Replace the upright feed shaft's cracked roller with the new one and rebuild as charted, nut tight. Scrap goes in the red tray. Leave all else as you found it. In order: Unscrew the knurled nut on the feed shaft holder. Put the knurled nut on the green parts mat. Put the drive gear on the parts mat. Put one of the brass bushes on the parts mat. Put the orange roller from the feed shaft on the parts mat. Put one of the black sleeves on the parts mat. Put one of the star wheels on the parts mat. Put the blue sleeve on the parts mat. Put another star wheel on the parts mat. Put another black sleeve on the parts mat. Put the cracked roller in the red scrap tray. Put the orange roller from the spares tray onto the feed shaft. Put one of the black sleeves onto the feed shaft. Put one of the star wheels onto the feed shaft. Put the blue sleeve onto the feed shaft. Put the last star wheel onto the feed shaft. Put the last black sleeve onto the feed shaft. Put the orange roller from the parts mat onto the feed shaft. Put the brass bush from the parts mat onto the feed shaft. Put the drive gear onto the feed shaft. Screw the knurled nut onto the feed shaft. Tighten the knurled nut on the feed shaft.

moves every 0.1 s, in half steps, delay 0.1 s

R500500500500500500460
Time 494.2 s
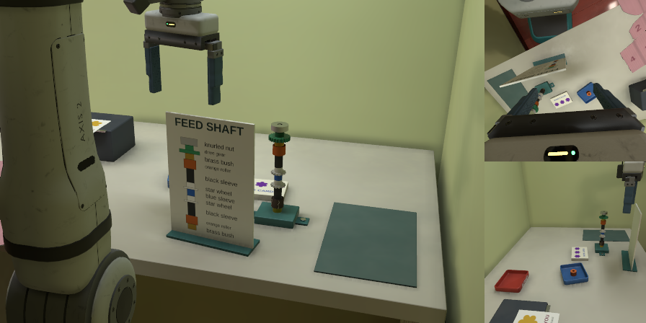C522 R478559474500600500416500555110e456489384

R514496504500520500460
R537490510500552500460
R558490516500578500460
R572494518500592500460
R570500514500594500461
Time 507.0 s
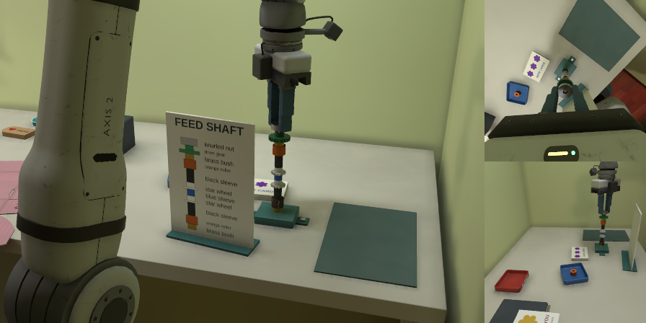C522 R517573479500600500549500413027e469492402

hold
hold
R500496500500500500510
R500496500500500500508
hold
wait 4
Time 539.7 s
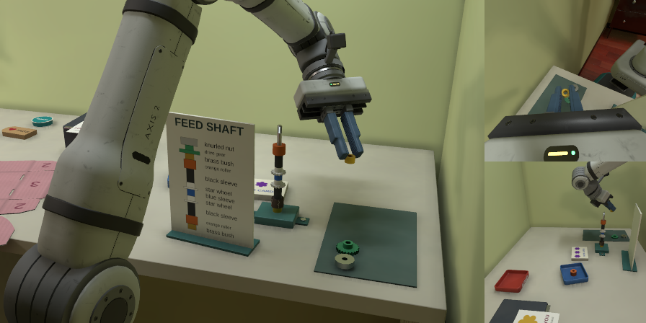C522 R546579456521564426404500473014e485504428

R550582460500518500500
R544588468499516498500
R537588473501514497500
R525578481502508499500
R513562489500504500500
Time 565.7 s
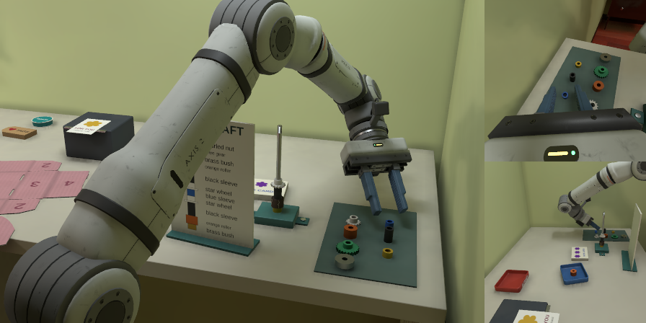C522 R564606469516564425402500480037e505529446

R421472548500476500500
R416482550500476500500
R413488549500474500500
R412488545500472500500
R409486537500472500500
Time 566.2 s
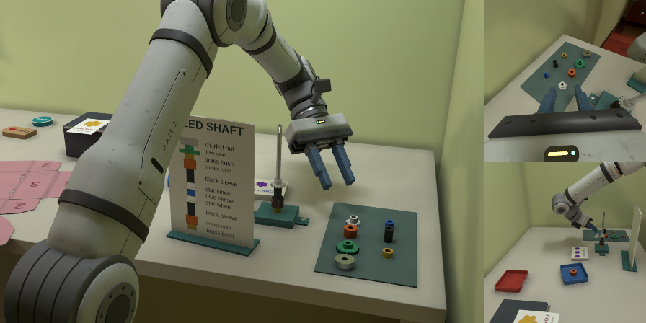C522 R542600482533564431410500457037e489520448

R407486532500474500500
R404486522500476500500
R406488509500480500500
R428490482501484502500
R459492461501486502500
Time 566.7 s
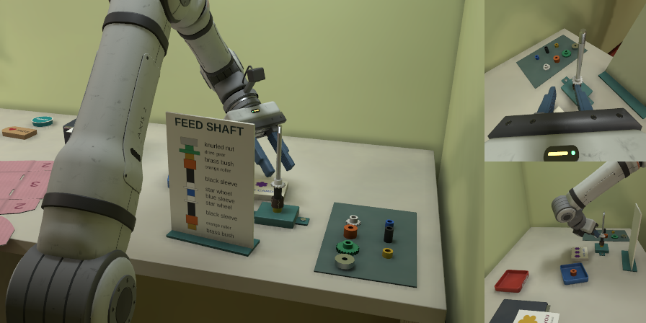C522 R517597487548564440422501438037e472513446

R493494456
R514498466
R522500478
R518500483500500500472
R509500489
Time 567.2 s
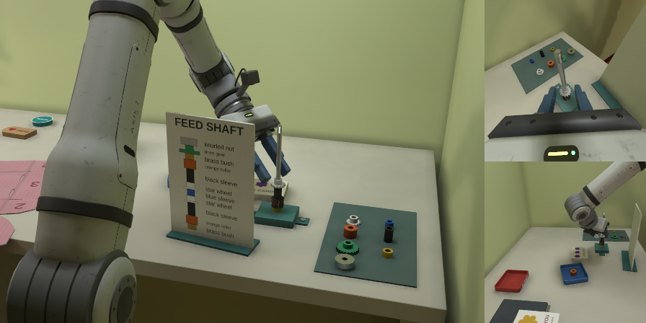C522 R517596479550565443425500434037e470506438

R504500494
hold
hold
hold
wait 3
R500470500
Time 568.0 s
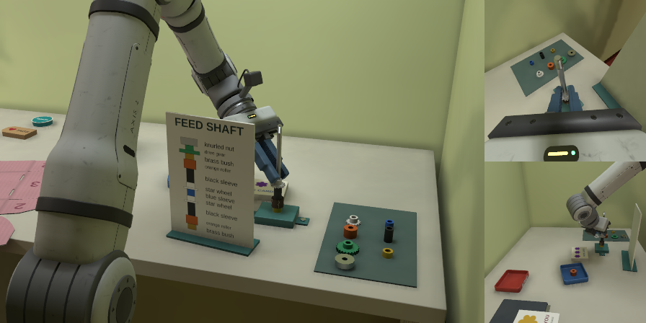C522 R518596477551564443425500434013e470506437

R500440500
R499414498
R500400500
R500392500
R504400501
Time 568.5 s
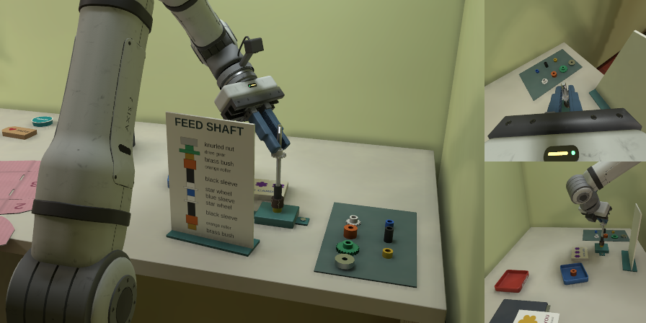C522 R518579477550565443425500434013e468501430

R531442504498508501500
R560490509498518501500
R577536514497522499500
R576560512499520498500
R572572511501518497500
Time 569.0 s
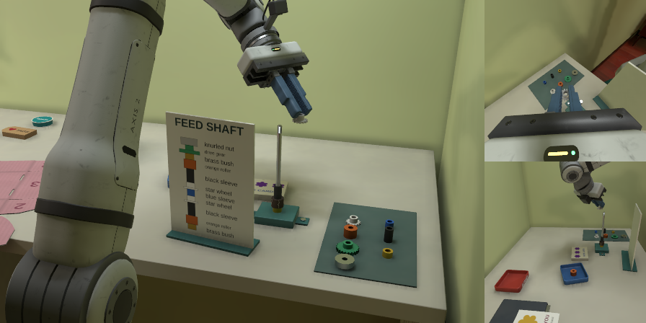C522 R528569479544564437418499443013e474504432

R567580511500518500500
R561584511500516500500
R556586510500516500500
R551586508502514499500
R545586508502512499500
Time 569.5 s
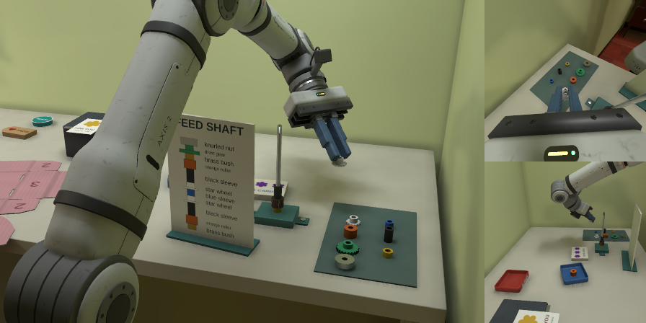C522 R546590482533564431410500457013e488518446

R532572506500508500500
R518560504500504500500
R507548502
R502540499
R500524500
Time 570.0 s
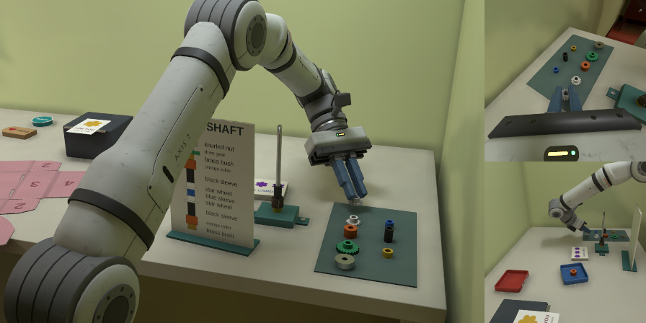C522 R554609484528564429407500464013e497530453

hold
hold
R500502500500500500524
hold
hold
hold
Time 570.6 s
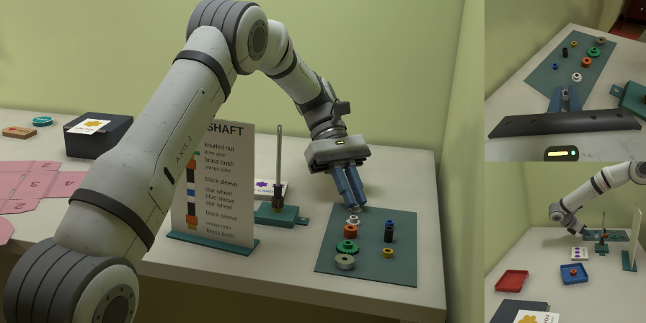C522 R554612484528564429407500463016e497531454

hold
hold
hold
hold
R498476501
R491454503
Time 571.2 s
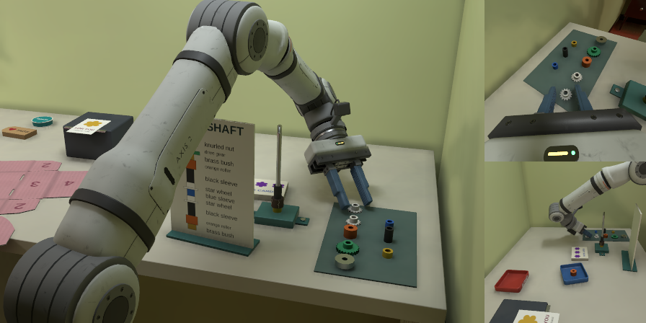C522 R554612484528564429407500463037e497531454

R465454516500494500500
R438470530500486500500
R419484534500480500500
R412492528500478500500
R410496516500480500500
